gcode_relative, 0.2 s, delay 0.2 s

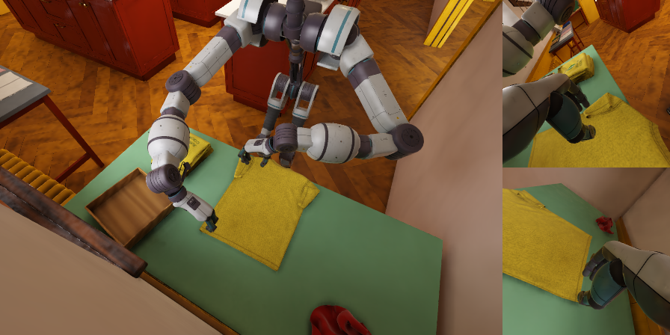R 883 31 86, 1 1 -100, 8 100 1, 38, tips 21 29 153, 30 87 155, 6 87 155. L 556 81 123, 1 0 -100, -13 99 0, 46, tips 21 -25 153, 30 -91 155, 6 -91 154. Base. Camera 1130 350 974, -51 -26 -82, -48 88 2

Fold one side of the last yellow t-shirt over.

T1 G91 G1 X-0.2 Y0.3 Z-1.7 A0.2 B0.0 C1.1 S37.9
T2 G91 G1 X-8.7 Y-9.0 Z-5.7 A0.1 B0.0 C-1.8 S46.6
